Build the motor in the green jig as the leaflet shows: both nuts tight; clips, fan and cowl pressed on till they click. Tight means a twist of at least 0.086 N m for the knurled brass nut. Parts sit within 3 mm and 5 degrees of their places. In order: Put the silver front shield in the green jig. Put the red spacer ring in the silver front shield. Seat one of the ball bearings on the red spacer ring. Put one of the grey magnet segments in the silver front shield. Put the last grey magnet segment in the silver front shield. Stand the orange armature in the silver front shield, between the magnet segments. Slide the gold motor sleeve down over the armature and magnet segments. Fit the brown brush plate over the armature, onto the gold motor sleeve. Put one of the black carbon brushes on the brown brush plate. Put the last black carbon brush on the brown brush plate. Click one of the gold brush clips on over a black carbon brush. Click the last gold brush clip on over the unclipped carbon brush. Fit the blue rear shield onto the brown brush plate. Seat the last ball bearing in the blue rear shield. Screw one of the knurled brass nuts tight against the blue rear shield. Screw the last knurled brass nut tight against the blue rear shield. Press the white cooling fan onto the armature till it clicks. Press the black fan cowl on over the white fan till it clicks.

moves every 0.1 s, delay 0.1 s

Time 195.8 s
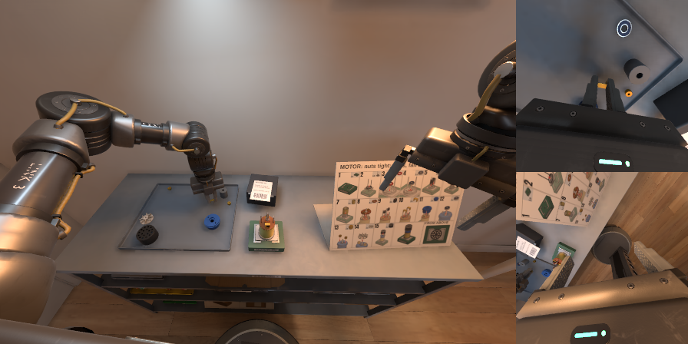C543 R576566299500600500570500428110e627491262 L456640360499600500595501531016e411541332

L540470477499507503500
L540471476499507503500e536477501
L540472476499507503500e539476499
L541472476499507503500e543472495
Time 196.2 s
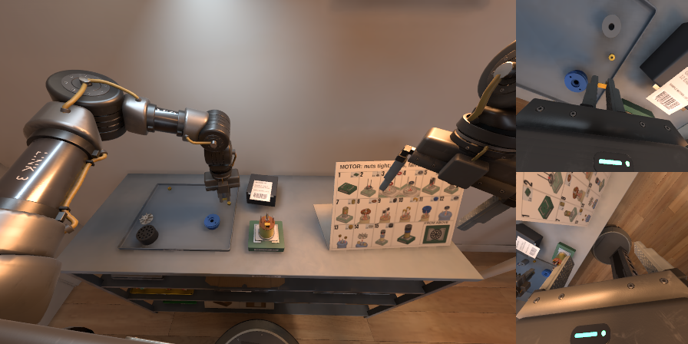C543 R576566299500600500570500428110e627491262 L472627351494600499598506521016e424532333

L542473476499508503500e545471492
L542473476499508503500e546474490
L542475476499508503500e545479489
L541477476499507503500e546477484
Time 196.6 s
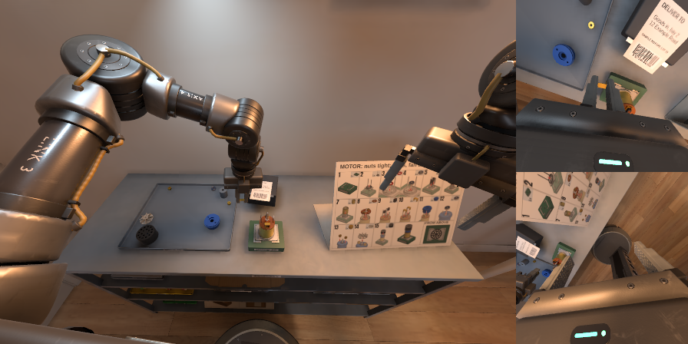C543 R576566299500600500570500428110e627491262 L490616340490599500599510510016e442520330

L539480478499507503500e545477481
L533486481500506503500e538484483
L523498487500504502500e527497491
L513511493500502500500e516506498
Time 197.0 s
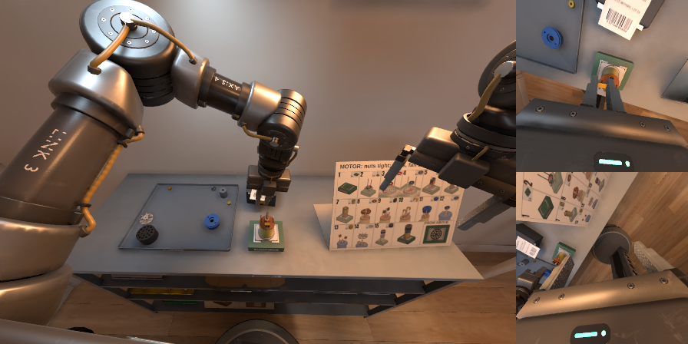C543 R576566299500600500570500428110e627491262 L505608331485599500599515500016e460512323

L504519498e508513504
L501521499500501500500
L500515500
L500508500500500500500
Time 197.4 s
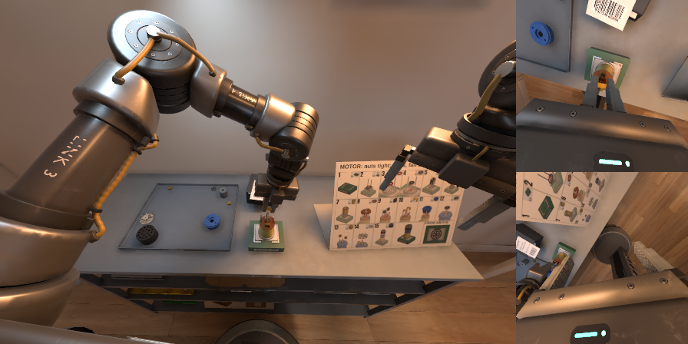C543 R576566299500600500570500428110e627491262 L509614329484599500599516498016e466516323

L500503500
hold
L499500500
hold
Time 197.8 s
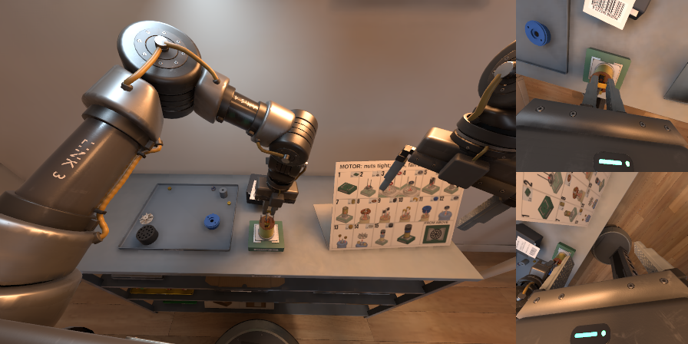C543 R576566299500600500570500428110e627491262 L509616329484599500599516498016e466518324

hold
hold
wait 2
L500502500
L500505499
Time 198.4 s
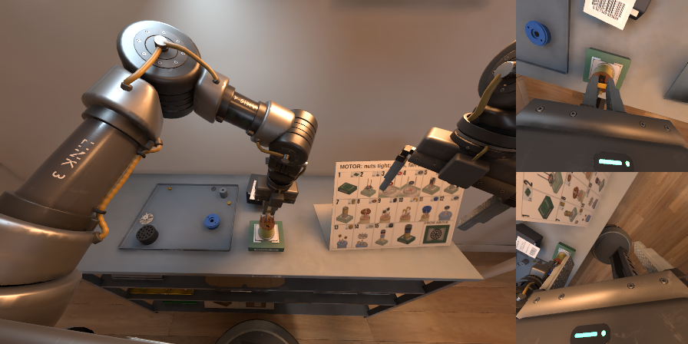C543 R576566299500600500570500428110e627491262 L509616329484599500599516498016e466518324

L500506499500501500500
L500506499
L500505499
L500504499
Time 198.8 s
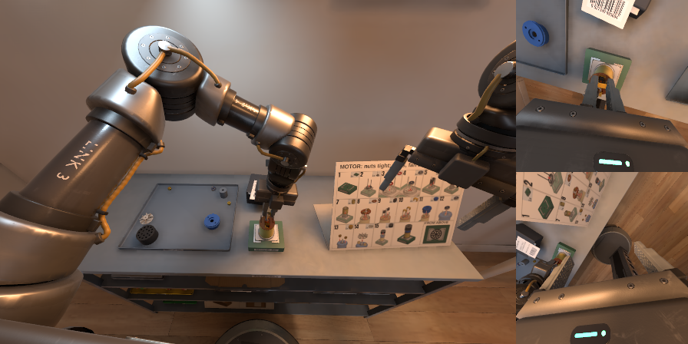C543 R576566299500600500570500428110e627491262 L509618329484599500599516497016e466519325

L500504500
L500503500
L499502500
L498501500
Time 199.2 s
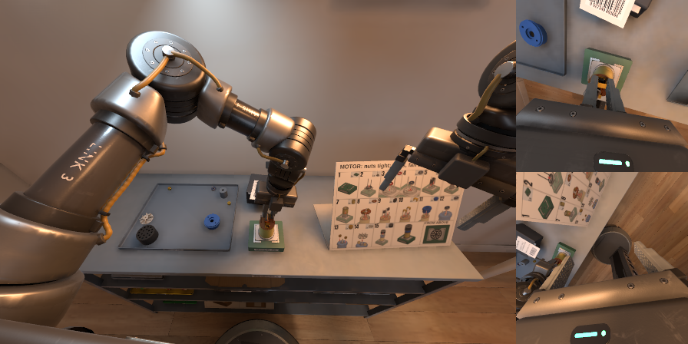C543 R576566299500600500570500428110e627491262 L509620329484599500599516497016e466520325

L498501500500500498500
L498500499500500495500
L499501499500500491500
L499501500500500489500
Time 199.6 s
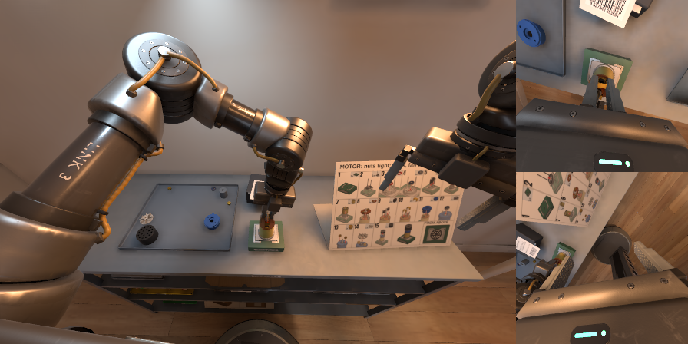C543 R576566299500600500570500428110e627491262 L509620329486599501599514497016e463521326

L500501500499500490500
L500501500
L501501500500500498500
L501501500
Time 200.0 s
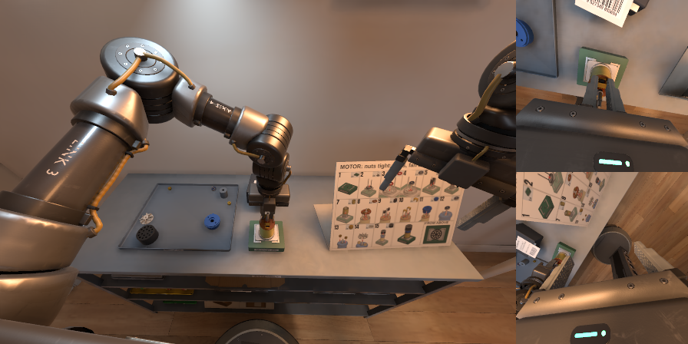C543 R576566299500600500570500428110e628491262 L509621329500600500600500497016e455522329

hold
hold
L499502500
L500504500
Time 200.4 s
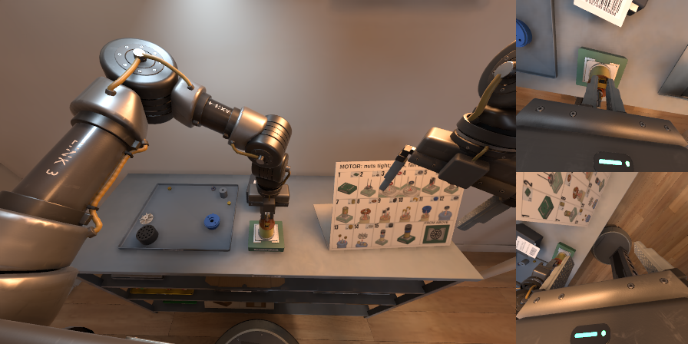C543 R576566299500600500570500428110e627491262 L509621329500600500600500497016e454522329

L500506500
L500507500
L500509500
L500510500
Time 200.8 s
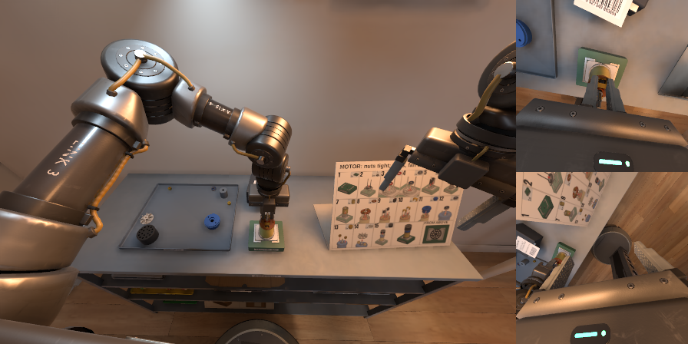C542 R576566299500600500570500428110e627491262 L509621329500600501600500497016e454523330

hold
hold
hold
L500504500
L500501500
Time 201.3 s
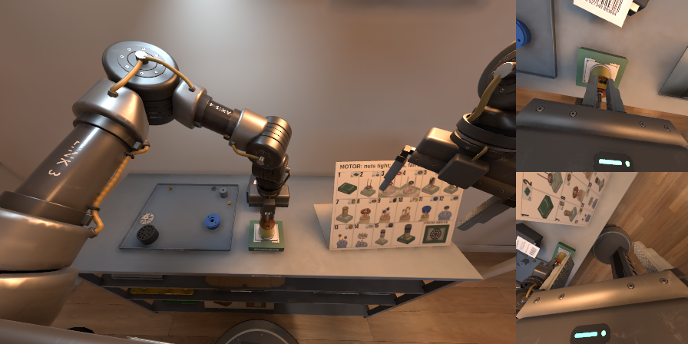C542 R576566299500600500570500428110e627491262 L509622329500600501600500497016e454523330

L500500500
L500500500500500500510
L500500500500500500508
hold
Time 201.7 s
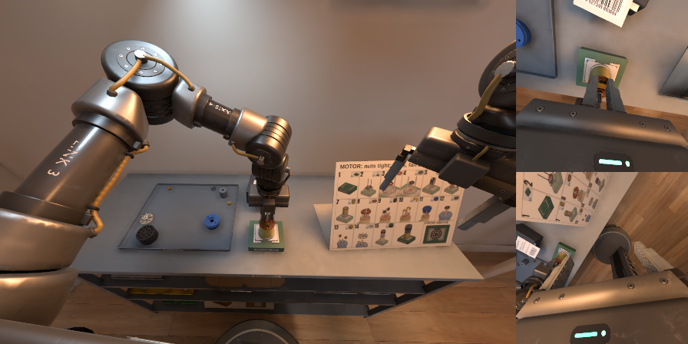C543 R576566299500600500570500428110e627491262 L509622329500600500600500497016e454523329

hold
hold
hold
L499495500
L499489500
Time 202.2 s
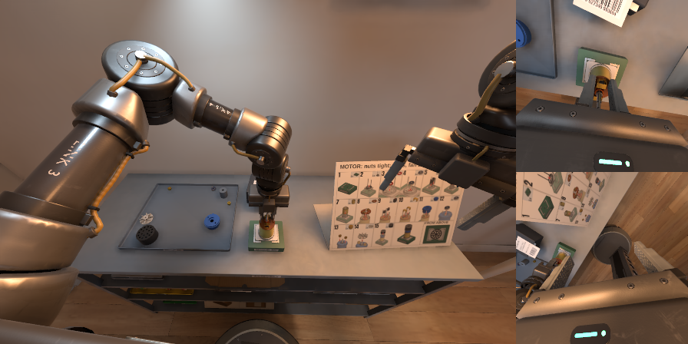C543 R576566299500600500570500428110e627491262 L509622329500600500600500497024e454523329

L500480500
L500472500e497478491
L498466500
L494465500500502500500
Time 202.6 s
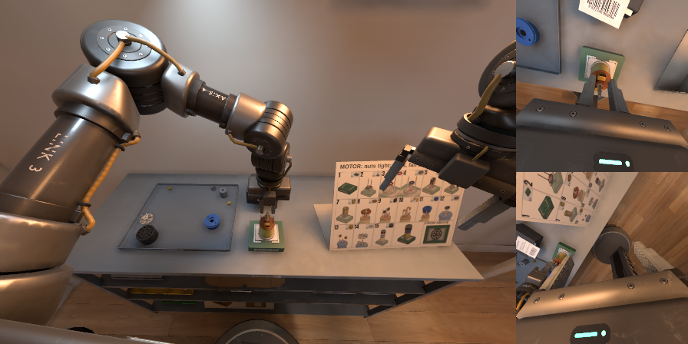C543 R576566299500600500570500428110e627491262 L508612329500600500600500497024e453517327

L485474502500505500500
L475487504500508500500
L465502507499511500500
L458513508499514500540
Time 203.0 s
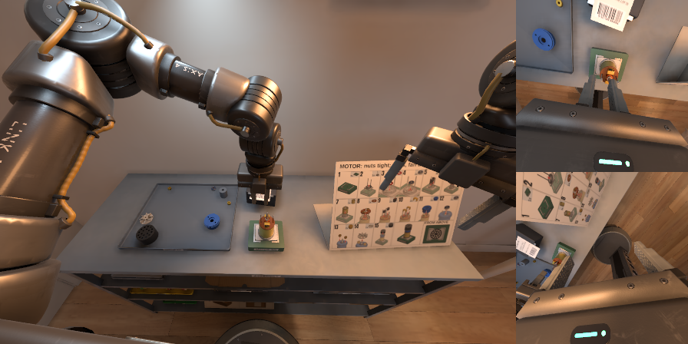C543 R576566299500600500570500428110e627491262 L501603330500600500599500488024e445509325

L456521507500515500540
L456526507500515500540e467511504
L457529507500514501531e468514504
L458531507500514501500e468518505
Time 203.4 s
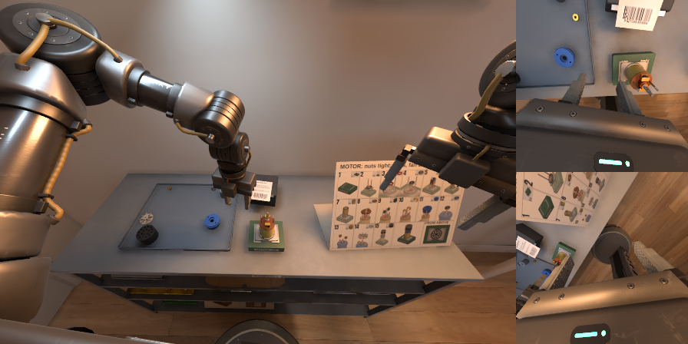C543 R576566299500600500570500428110e627491262 L483613333500600500595500468062e430513327

L460532507500513500500e468522504
L462533507500512500500e470522503
L465533506500511500500
L471529505501510500500
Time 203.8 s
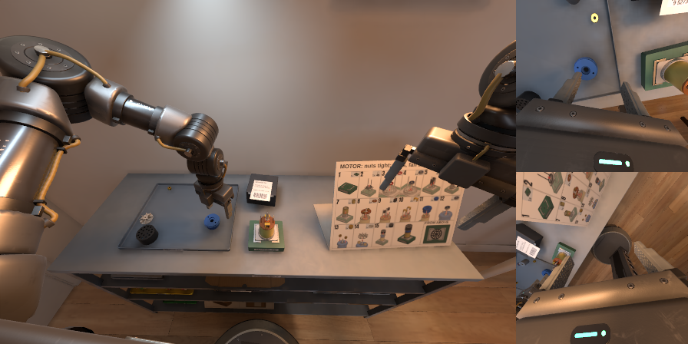C543 R576566299500600500570500428110e627491262 L468624336500600499588500452072e417522328

L479523503501507500500e483523502
L487518502500504500500e485522502
L493511501500502500500e490515501
L497506500e497508501
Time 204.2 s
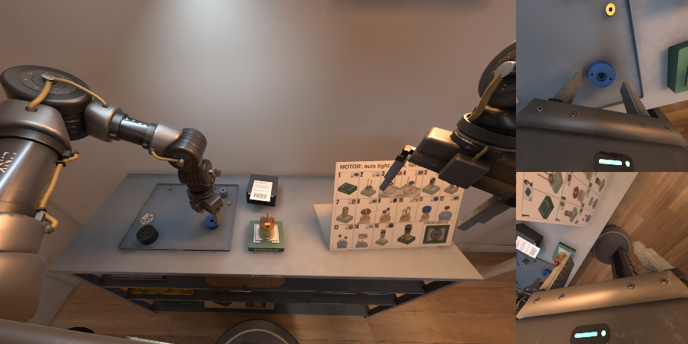C543 R576566299500600500570500428110e627491262 L458636338500600500582500443072e409531329

L500502500
hold
hold
hold
L500502500
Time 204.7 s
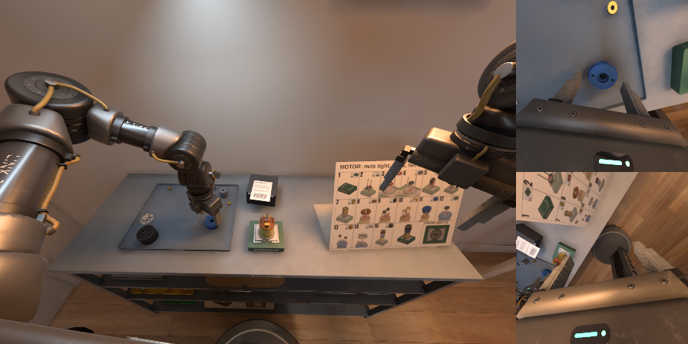C543 R576566299500600500570500428110e627491262 L458637338500600500582500442072e408533330

L500505500500501500500
L501509500
L502513500500501500500
L502514500
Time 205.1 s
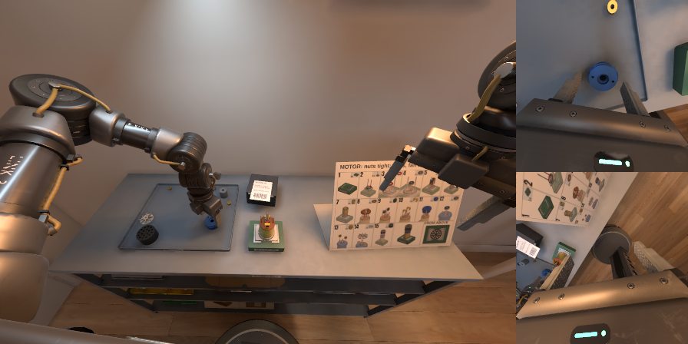C543 R576566299500600500570500428110e627491262 L458639338500600500581500442072e408535330

L501512500
L500508499
L499504500
hold
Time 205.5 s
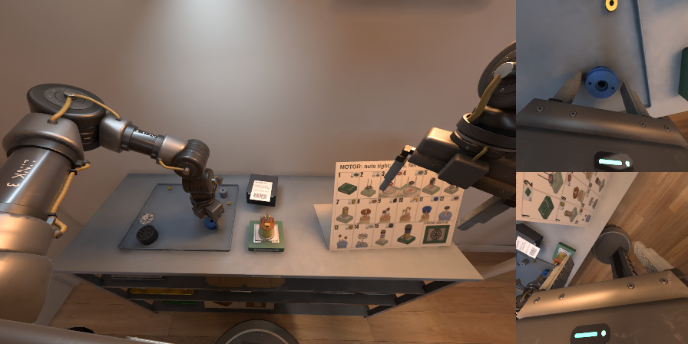C543 R576566299500600500570500428110e627491262 L459644338500600500581500441072e409539331

L500501500
L500500500500500500460
L500500500500500500460
L500500500500500500460
L500500499500500500460
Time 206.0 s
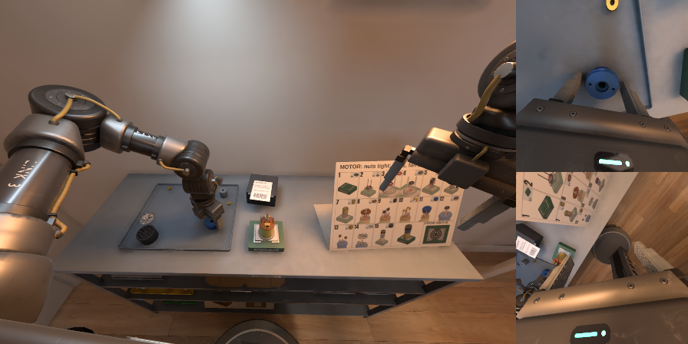C543 R576566299500600500570500428110e627491262 L459644338500600500581500441065e409539331

L500500499500500500490
L500500500500500500490
L500500500500500500490
L500500500
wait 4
L500495500
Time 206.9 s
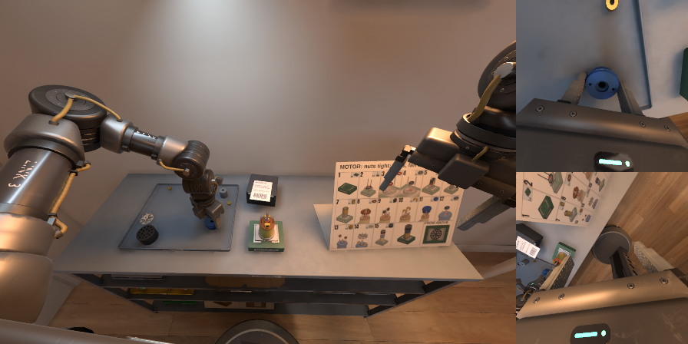C543 R576566299500600500570500428110e627491262 L459644338500600500581500441057e409539331

L500489500
L503478499500499500500
L508469498500498500500
L516461496500495500500
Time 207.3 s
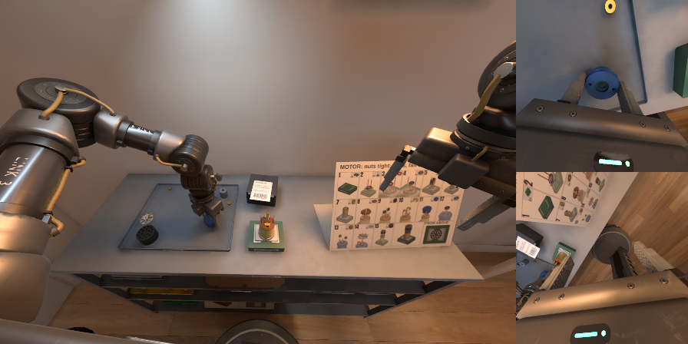C543 R576566299500600500570500428110e627491262 L460638337500600500582500442057e409536330

L524457493500492500500e518467495
L532457491500489500500
L537461490499487500500
L540465490499486500500
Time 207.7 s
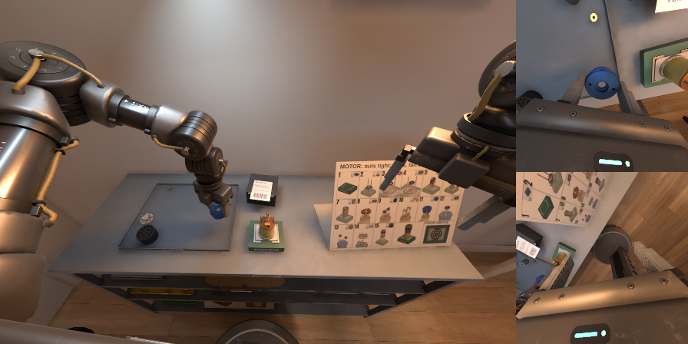C543 R576566299500600500570500428110e627491262 L470621335500600501588500453057e415523329

L542468489500485500500
L544471488500485500500
L546473488500484500500e541481494
L547478488500484500500
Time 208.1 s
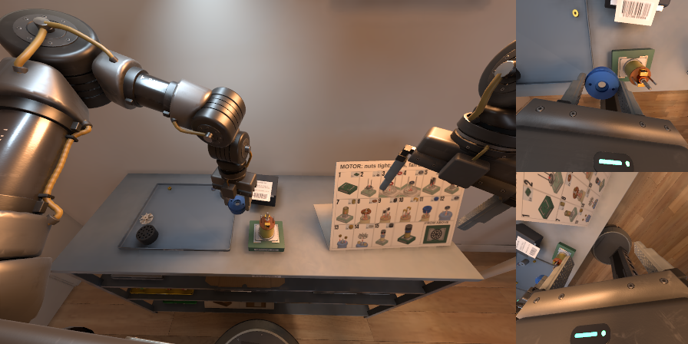C543 R576566299500600500570500428110e627491262 L488607330500600500596500473057e429514327

L545484488500484500500
L538494490500487500500
L529503493500490500500
L517512496500494499500
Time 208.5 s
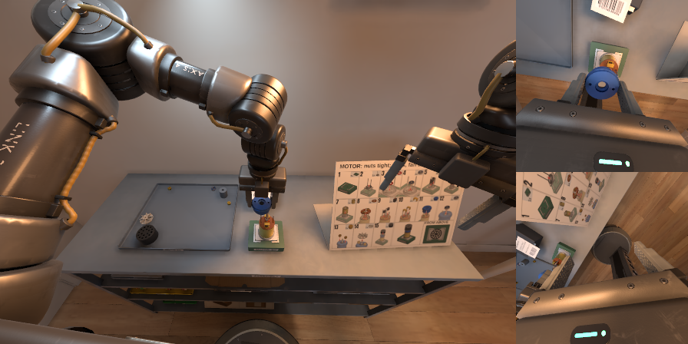C543 R576566299500600500570500428110e627491262 L505602325499600500600501494057e446510325

L507517498
L500514500
L499508500500500500500
hold
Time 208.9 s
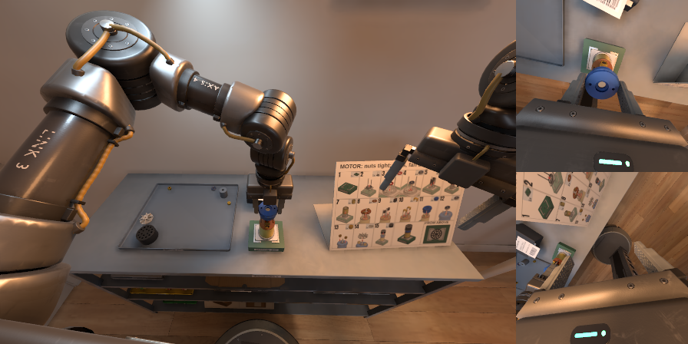C543 R576566299500600500570500428110e627491262 L508608325500600500600500498057e451515326

hold
hold
hold
hold
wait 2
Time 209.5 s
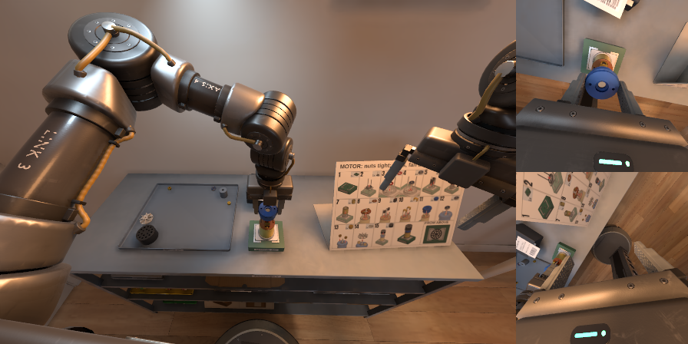C543 R576566299500600500570500428110e627491262 L508608325500600500600500498057e451515327

L500501500
L500503500
L500504500
L500505500
L500506500
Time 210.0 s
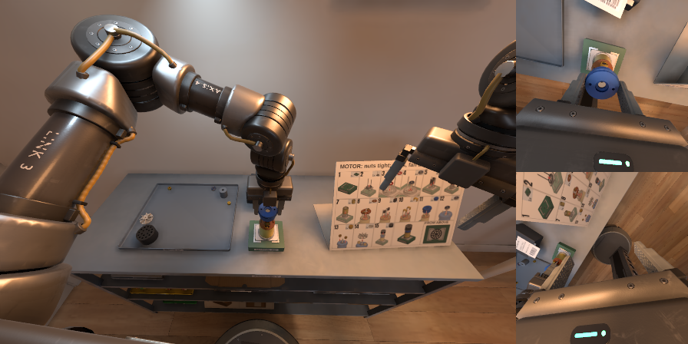C543 R576566299500600500570500428110e627491262 L508609325500600500600500498057e452516327

L500506500
L499505500
L499505500
L500506500
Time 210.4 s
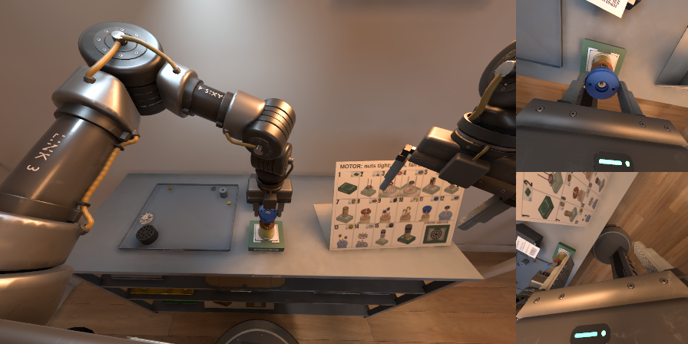C543 R576566299500600500570500428110e627491262 L508612325500600500600500498057e452518328

L500506500
L500506500
L500505500
L500505500
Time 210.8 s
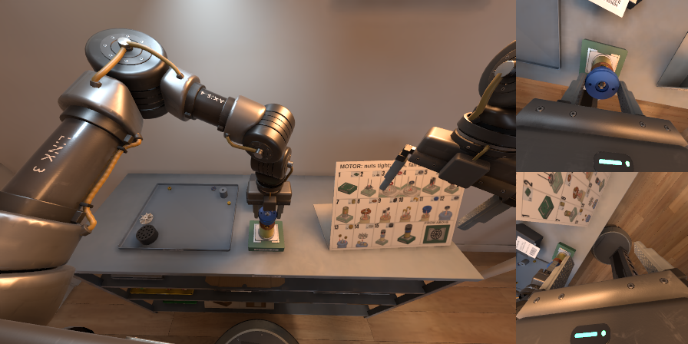C543 R576566299500600500570500428110e627491262 L508614325500600500600500498057e452520329

L499505500
L499506500
L500506500e502501500
L500506500
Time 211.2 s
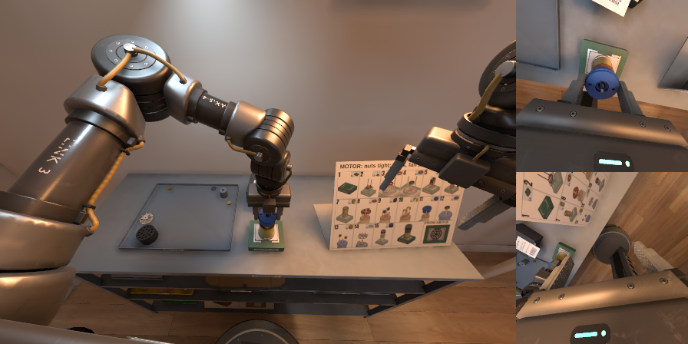C543 R576566299500600500570500428110e627491262 L508617325500600500600500498057e453521329

L500505500
L500505500
L500507500
L500508500
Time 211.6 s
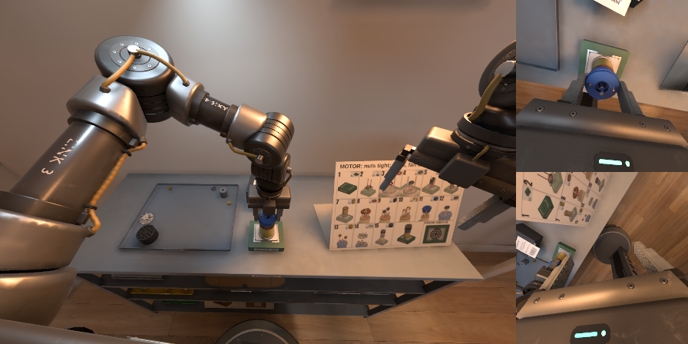C542 R576566299500600500570500428110e627491262 L508618325499600500600501498057e453522329

hold
hold
L500500500
hold
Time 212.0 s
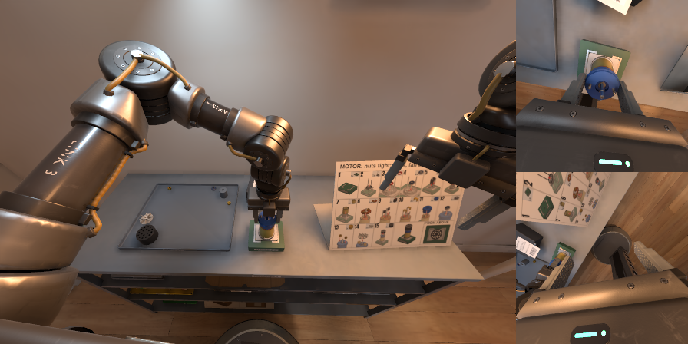C543 R576566299500600500570500428110e627491262 L508620325500600500600500498057e453523330

L500500500500500500513
hold
hold
hold
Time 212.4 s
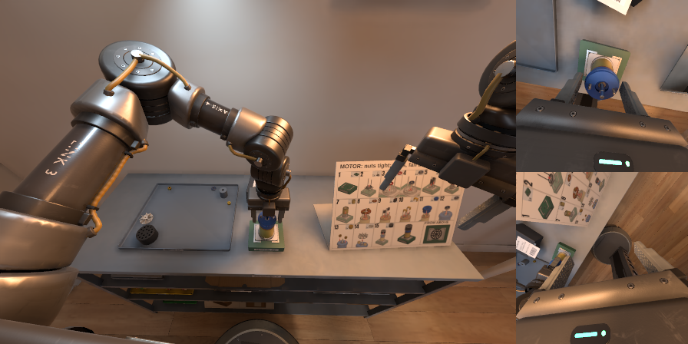C543 R576566299500600500570500428110e627491262 L508620325500600500600500498068e453523330

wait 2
L500495500
L500488500
L500477500
L499471500
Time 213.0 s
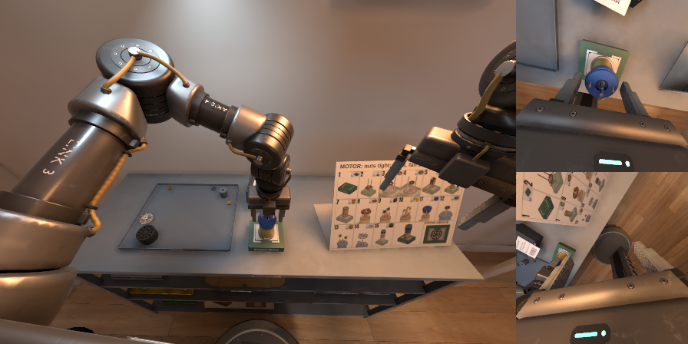C543 R576566299500600500570500428110e627491262 L508618325500600500600500498070e453521329

L495474504
L489481511
L479492521500499500500
L470501529500498500464
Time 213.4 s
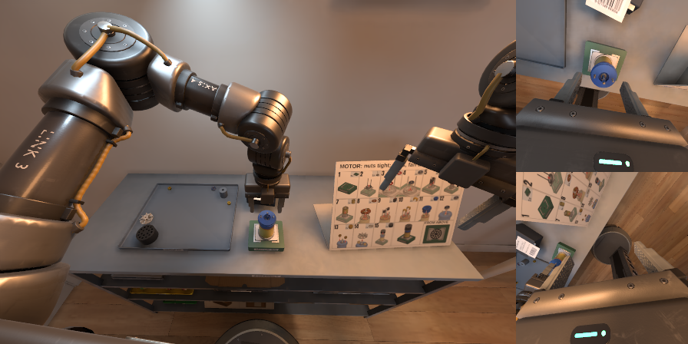C542 R576566299500600500570500428110e627491262 L506608327500600500600500498070e449515327

L464508535e470505504
L461512538500498500500e470507504
L461514538500498500500
L461516537500498500500
